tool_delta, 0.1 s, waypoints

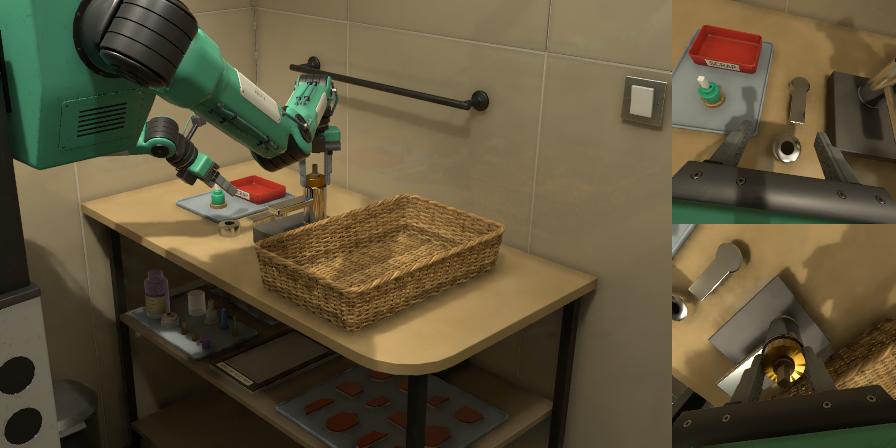R -48 624 1860, 0 100 -1, 98 0 22, 46. L -273 654 1902, 53 71 47, 67 -1 -74, 76. Base. Camera 771, 0 37 93, 100 0 0

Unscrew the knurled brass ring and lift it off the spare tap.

R500500499500500499490 L500500500500500500500 B500500500
